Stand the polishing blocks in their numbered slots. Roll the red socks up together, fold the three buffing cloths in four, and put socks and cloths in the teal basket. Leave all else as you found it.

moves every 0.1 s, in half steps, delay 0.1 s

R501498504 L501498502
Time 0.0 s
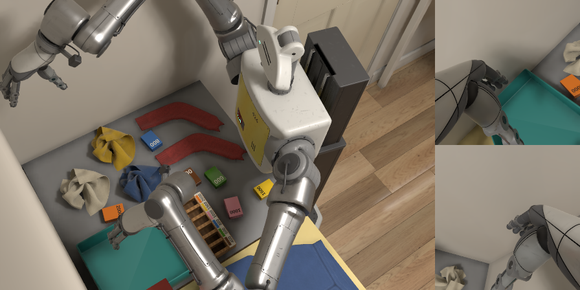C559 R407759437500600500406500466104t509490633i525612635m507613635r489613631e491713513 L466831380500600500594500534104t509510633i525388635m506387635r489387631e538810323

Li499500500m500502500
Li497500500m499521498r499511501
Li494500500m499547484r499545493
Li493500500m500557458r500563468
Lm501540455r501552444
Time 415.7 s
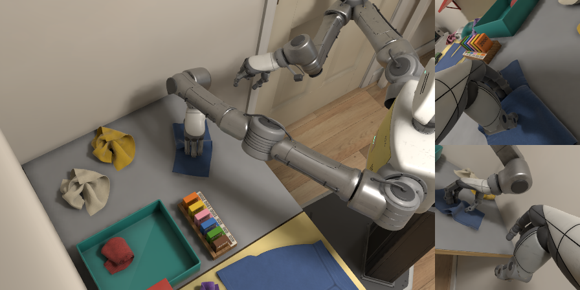C559 R546850521469595498405469494034t513516634i516585636m507547581r489543571e641817594 L500875477500600500497500600039t515472632i525419634m506415634r489415631e551804438

Lt498513501i500492501m500496501
Lt498509500i500493501m500496501
Lt499506499i500495500
Lt500503500
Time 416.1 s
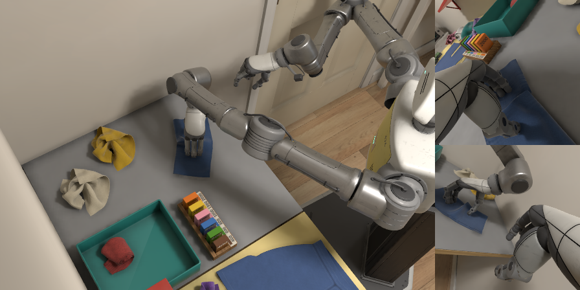C559 R546850521469595498405469494034t513516634i516585636m507547581r489543571e641817594 L500875477500600500497500600059t512487634i525412636m506412635r489411631e551804438

Lt500497500i501500500m500501500r500502500
L501504496t501493500i500503500r500505500
Lt501485499i500507500m500503500
L501504497t501480497i499511499m500506499r500504500
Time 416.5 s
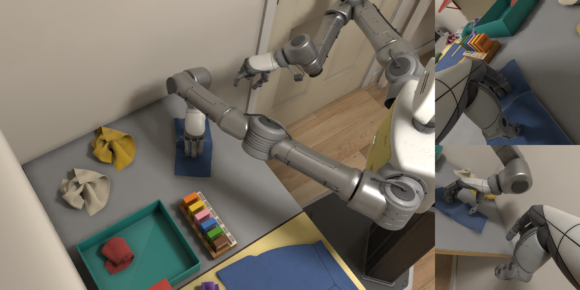C559 R546850521469595498405469494034t513516634i516585636m507547581r489543571e641817594 L500875477500600500497500600061t512488634i525410635m506412635r489412631e551804439

Lt501481497i499513499m500507499r500504500
Lt500488498i500510499m500507500r500506500
L503504497t499496500m500505500r500506500
Lt498503501i500501500m500502500r500503500
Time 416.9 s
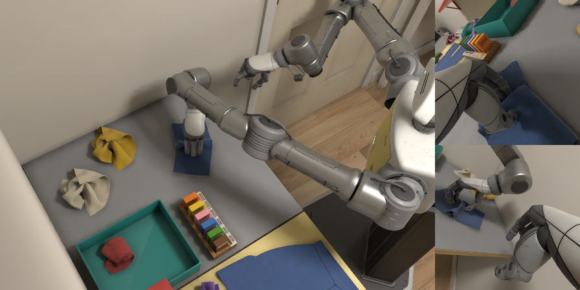C559 R546850521469595498405469494034t513516634i516585636m507547581r489543571e641817593 L499875477500600500497500600029t516466631i524422634m506419634r489419631e551804439

Lt498510502i500497501m500498501r500498500
L502504499t497514502i500494501m500496501r500495500
Lt498513501i501494501
Lt498511501i501493501m500497501
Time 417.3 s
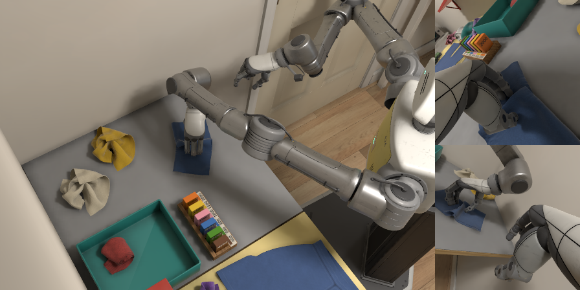C559 R546850521469595498405469494034t513516634i516585636m507547581r489543571e641817594 L499875477500600500497500600036t515473633i524423635m506420634r489419631e551804439

Lt499508501m500497501
Li500494501
Lt500499501i500499501m500500501r500502500
Lt500494499i500502500r500505500
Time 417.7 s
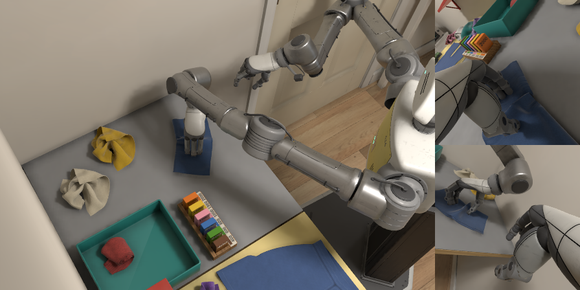C559 R546850521469595498405469494034t513516634i516585636m507547581r489543571e641817593 L499875477500600500497500600049t513483634i525418635m506418635r489417631e551804439

L503504495t501486498i500506499m500503499r500506500
Lt502479496i499511498m500506499
Lt501481496i499511498m500506499r500503500
Lt500487497i499509499m500506500r500504500
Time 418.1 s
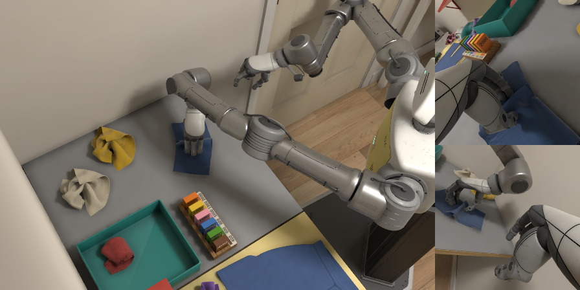C559 R546850521469595498405469494034t513516634i516585636m507547581r489543571e641817593 L499875477500600500497500600026t516466632i524426634m506423634r489423631e551804438

Lt499493498i500507499m500505499r500505500
L503504497t499496500m500504500r500505500
Lt498501501i500502500r500504500
Lt498504502i500499501r500503500
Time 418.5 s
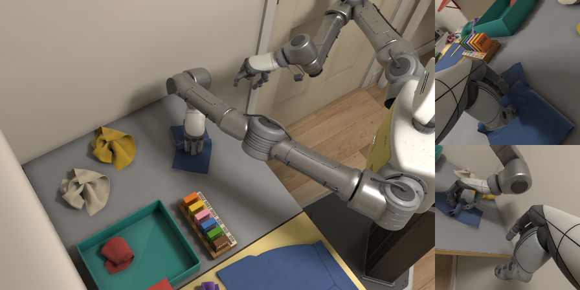C559 R546850521469595498405469494034t513516634i516585636m507547581r489543571e641817594 L500876477500600500497500600012t517459631i524433633m506428634r489429631e551804438

Lt498504502m500501501r500503500
Lt498505501i500498501m500500501r499500500
Lt499508502i501496502m500498501r500498500
Lt499505502i501495502r500498500
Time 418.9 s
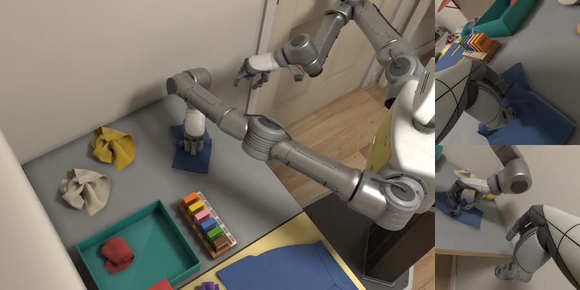C559 R546850521469595498405469494034t513516634i516585636m507547581r489543571e641817594 L500876477500600500497500600016t516463632i524433634m506429634r489431631e551804438

Lt500497500i500499501m500500501r500502500
L501504497t501489497i500503499m500503500
Lt501485495i499506498m500505499r500503500
Lt501486496i499507498
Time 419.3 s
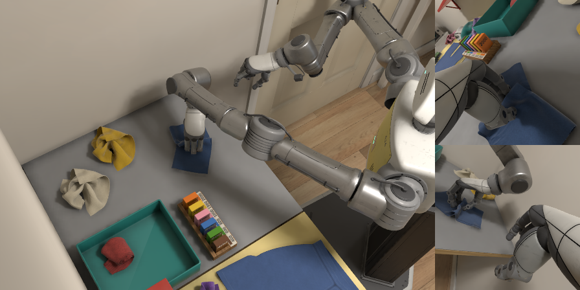C559 R546850521469595498405469494034t513516634i516585636m507547581r489543571e641817594 L499875477500600500497500600011t517459632i524434634m506430634r489432631e551804438

Lt500491498m500503500r500501500
Lt499494498i500505499m500502500r500501500
L503504497t500493498i500506499m500503500r500502500
Lt500492497m500504499r500503500
Lt500492497i499507498
Lt500491497m500504499r500502500
Lt500491496
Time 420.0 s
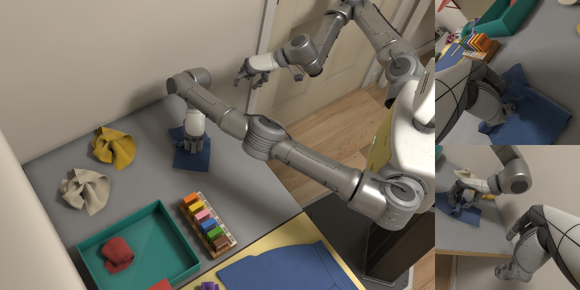C559 R546850521469595498405469494034t513516634i516585636m507547581r489543571e641817594 L499876477500600500497500600003t518454631i524436634m506434634r489436632e551804439

Lt500490496
Lt500490496
Lt500490496
L503504497t500490496
Lt500490496
Lt500490496
Lt500490496i499507498
Lt500490496
Lt500490496r500501500
Lt500490496
Lt500490496i500508498
Lt500490496
Lt500490496
Lt500490496m500504499
Lt500489496
L501504497500502500500t500489496r500501500
L503496497t500489496
L503484497t500489496i499508497
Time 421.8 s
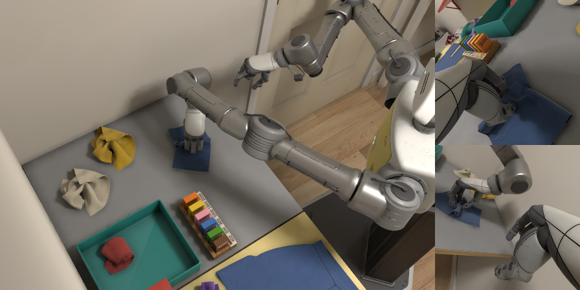C559 R546850521469595498405469494034t513516634i516585636m507547581r489543571e641817594 L500875477500600500498500600002t518454631i525437635m506435634r489438632e551804439

L503466495502504499500t500489496m500504499
L504452492502506499500t500489496r500501500
L505446490500506500500t500488496
L503446491500506500500t500488495i498509497
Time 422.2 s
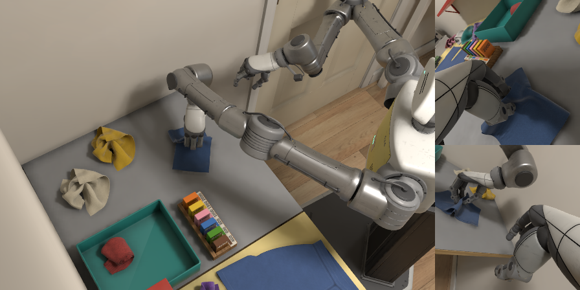C559 R546850521469595498405469494034t513516634i516585636m507547581r489543571e641817594 L500869477500600500501500600001t518454632i525437634m507436634r489439632e550798436

L502446489500510500500t500488495
L501448485500514500500t501488495m500504498r500501500
L500448481500518500500t501488495
L499450479500518500500t501488495
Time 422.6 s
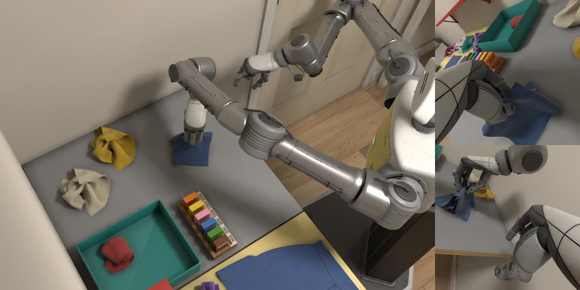C559 R546850521469595498405469494034t513516634i516585636m507547581r489543571e641817594 L500858474500600500509500600001t518453632i524436635m507436634r489440632e548789431

L501450477500518500500t501488495
L501450477499518498500t501488495
L499450477499518498500t501488495
L499452477500518500500t501488495
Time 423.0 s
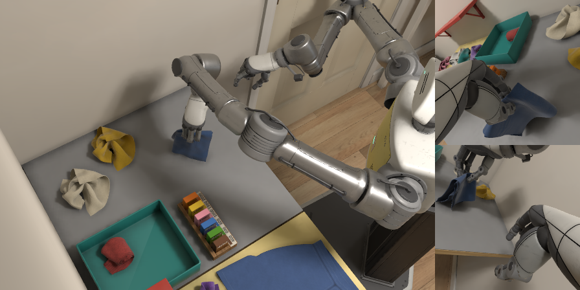C559 R546850521469595498405469494034t513516634i516585636m507547581r489543571e641817594 L499848470500600500522500598001t518453632i524436635m507436634r489440632e547779424

L499460479500516500500t501488495
L501470485500512500500t500488495
L501484491t500488495
Lt500488495
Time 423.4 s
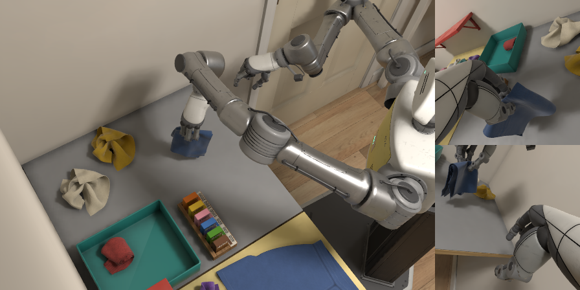C559 R546850521469595498405469494034t513516634i516585636m507547581r489543571e641817594 L499841467500600500532500595001t518453632i524436635m507436634r489440632e547772418

Lt500488495
Lt500488495
Lt500488495
Lt500488495
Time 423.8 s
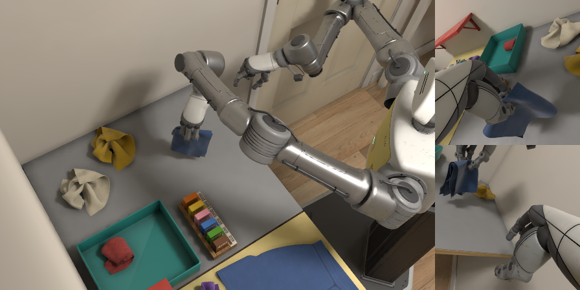C559 R546850521469595498405469494034t513516634i516585636m507547581r489543571e641817594 L499841467500600500532500595001t518453632i524436635m507436634r489440632e547772418

Lt500488495
Lt500488495
Lt500488495
Lt500488495
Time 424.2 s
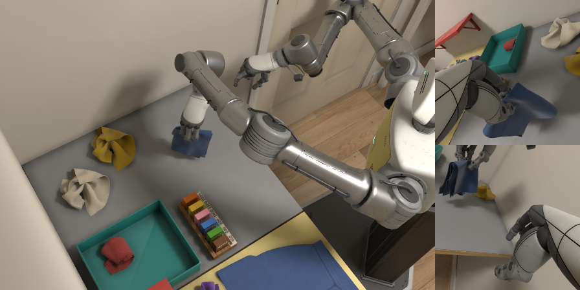C559 R546850521469595498405469494034t513516634i516585636m507547581r489543571e641817594 L499841467500600500532500595001t518453632i524436635m507436634r489440632e547772418

Lt500488495
L501498497t500488495
Lt500488495
Lt500488495
L501498497t500488495
